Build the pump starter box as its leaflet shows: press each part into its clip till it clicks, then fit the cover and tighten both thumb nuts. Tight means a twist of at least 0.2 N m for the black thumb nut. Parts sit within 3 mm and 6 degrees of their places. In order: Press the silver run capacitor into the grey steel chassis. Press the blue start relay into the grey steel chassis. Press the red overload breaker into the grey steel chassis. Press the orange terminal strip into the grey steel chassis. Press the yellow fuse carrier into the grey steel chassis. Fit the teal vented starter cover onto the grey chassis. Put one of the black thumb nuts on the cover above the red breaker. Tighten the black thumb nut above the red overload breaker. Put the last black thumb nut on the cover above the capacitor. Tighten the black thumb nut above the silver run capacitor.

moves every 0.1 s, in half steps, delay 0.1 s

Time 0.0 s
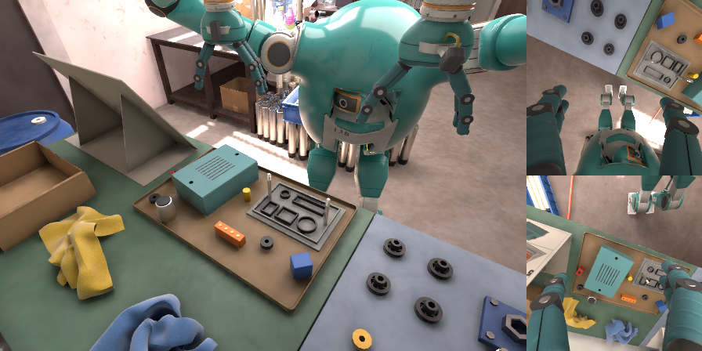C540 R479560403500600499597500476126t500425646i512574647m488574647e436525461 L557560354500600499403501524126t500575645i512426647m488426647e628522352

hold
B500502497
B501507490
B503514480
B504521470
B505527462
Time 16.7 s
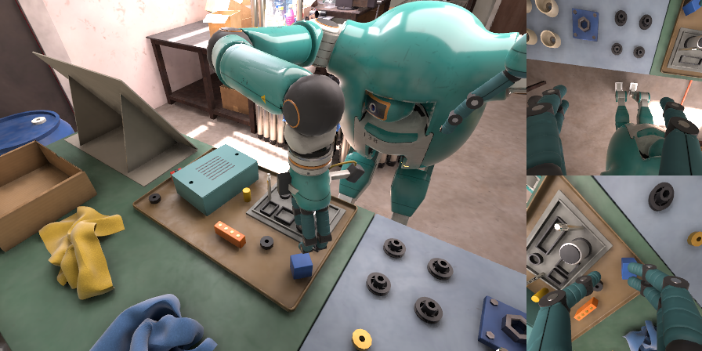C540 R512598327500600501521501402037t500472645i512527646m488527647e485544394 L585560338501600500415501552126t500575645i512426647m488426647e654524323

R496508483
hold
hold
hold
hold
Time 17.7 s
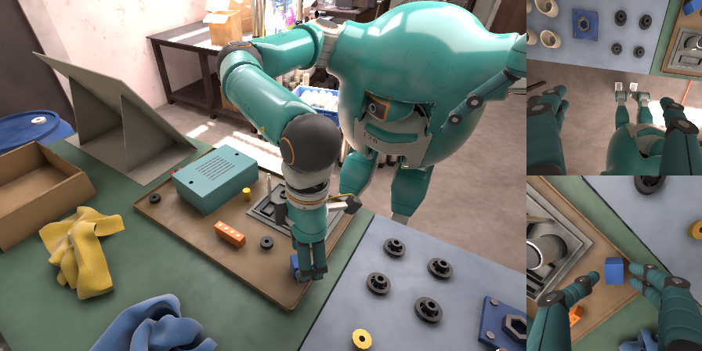C540 R512607323500600500518500402041t500470645i512529646m488529647e486548393 L585560338500600500415501552126t500575645i512426647m488426647e655524323

hold
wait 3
Rt500505500i500495500m500494500
hold
Rt500505500m500494500
Rt500505500i500496500m500494500
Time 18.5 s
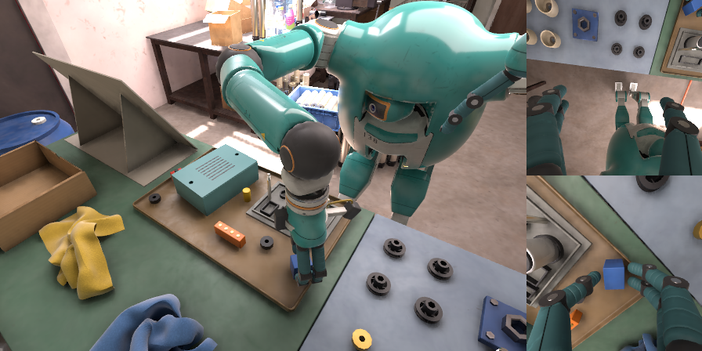C540 R512609323500600500518500402034t500474645i512525646m488525647e486550393 L585560338500600499415501552126t500575645i512426647m488426647e655524323

Rt500505500i500496500m500494500
Rt500505500i500496500m500494500
Rt500502500i500496500m500497500
Rt500499500i500495500m500499499
Rt500514495i500491497m500488496
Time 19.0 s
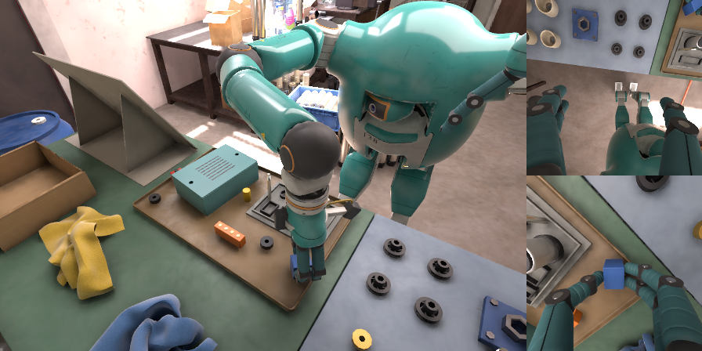C540 R511608323500600500518500402026t500478646i512521647m488520647e486550393 L585560338500600499415501552126t500575645i512426647m488426647e655524323

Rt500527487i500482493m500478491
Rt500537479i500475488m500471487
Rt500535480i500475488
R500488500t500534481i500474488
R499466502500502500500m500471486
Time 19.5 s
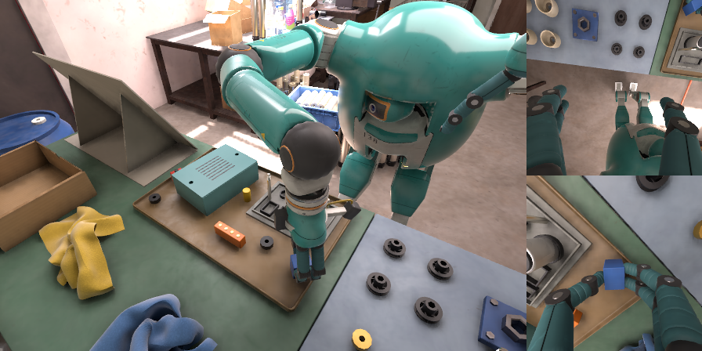C540 R511608323500600500518500402021t500481644i512519646m488519647e486549393 L585560338500600500415501552126t500575645i512426647m488426647e655524323

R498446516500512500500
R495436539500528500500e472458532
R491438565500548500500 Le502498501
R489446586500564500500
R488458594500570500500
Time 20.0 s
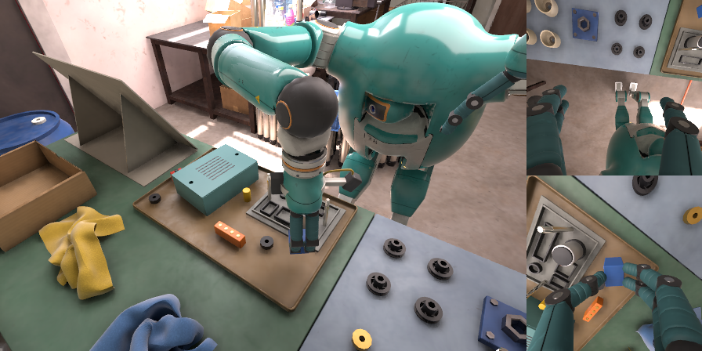C540 R510596331500600500498500400012t500486643i512516645m488515645e480541399 L585560338500600500415501552126t500575645i512426647m488426647e655524323

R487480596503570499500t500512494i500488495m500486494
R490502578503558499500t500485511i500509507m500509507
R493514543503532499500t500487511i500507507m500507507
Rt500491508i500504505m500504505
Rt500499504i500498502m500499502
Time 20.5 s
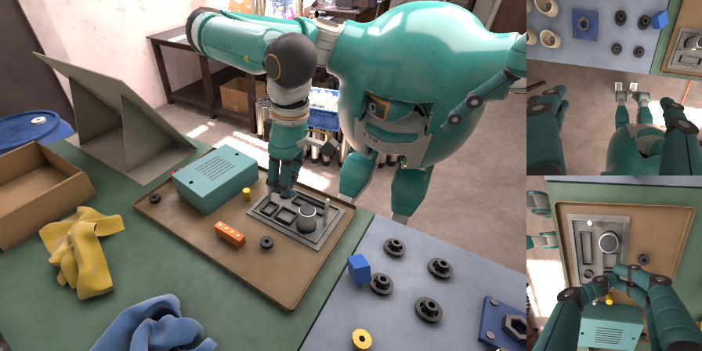C540 R507591352500600500447500415000t500495642i512508645m488507645e469537415 L585560338500600500415501552126t500575645i512426647m488426647e655523323

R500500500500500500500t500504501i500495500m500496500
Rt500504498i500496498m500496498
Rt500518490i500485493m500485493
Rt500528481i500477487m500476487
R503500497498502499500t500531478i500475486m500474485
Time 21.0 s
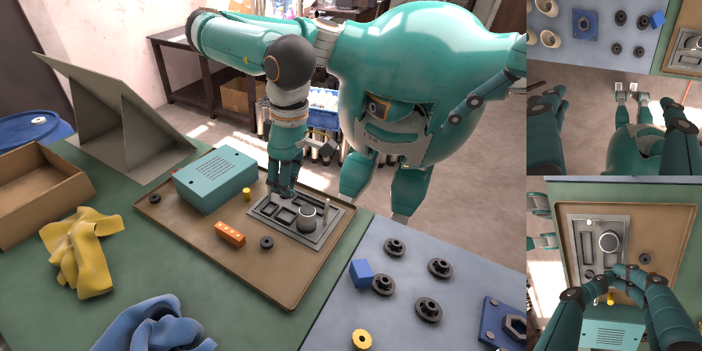C540 R507591352500600500447500415000t500496644i512504645m488504645e469537416 L585560338500600499415501552126t500575645i512426647m488426647e655523323

R518496483492514499500t500517487i500488492m500487492
R533490466484528498500t500489500i500511501m500512501
R555484445473544493500t500473504i500523503m500525503
R570482429466556488500t500471505i500525504m500524504
R576490425462564482500t500472505i500524503m500526504e523494470
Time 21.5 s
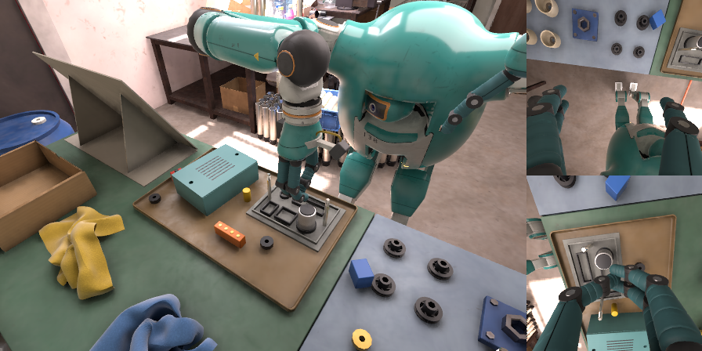C540 R516589342502599485427491432004t500490642i512511645m488510644e472536410 L585560338500600499415501552126t500575645i512426647m488426647e655523323

R574504431460564477500i500513501
R568534439460556475500
R562560449463546474500t500499500m500503500
R550564462469536476500
R534550475475524481500
